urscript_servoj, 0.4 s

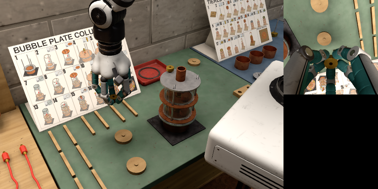R joints -13 26 119 1 35 12, 505 108 198, 0 1 -100, 100 2 0, 21, tips 0 -18 146, 17 -5 146, 11 15 147, -11 15 147, -17 -6 146. Torso joints 814. Base. Camera 38 544 679, 51 -62 -60, -77 -64 0
servoj([-0.2317, 0.4624, 2.0695, 0.0116, 0.6094, 0.2009])
rq_move(222)
set_thumb([0.000, -0.018, 0.146])
set_index([0.017, -0.005, 0.146])
set_middle([0.011, 0.015, 0.147])
set_ring([-0.011, 0.015, 0.147])
set_little([-0.017, -0.006, 0.146])
set_torso([0.814])
set_base([0.000, 0.000, 0.0000])

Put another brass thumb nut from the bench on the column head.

servoj([-0.0581, 0.2690, 2.2507, 0.0120, 0.6238, -0.6416])
rq_move(246)
set_thumb([0.000, -0.011, 0.143])
set_index([0.008, -0.004, 0.142])
set_middle([0.005, 0.008, 0.142])
set_ring([-0.005, 0.007, 0.141])
set_little([-0.009, -0.002, 0.142])
set_base([0.000, 0.000, 0.0001])
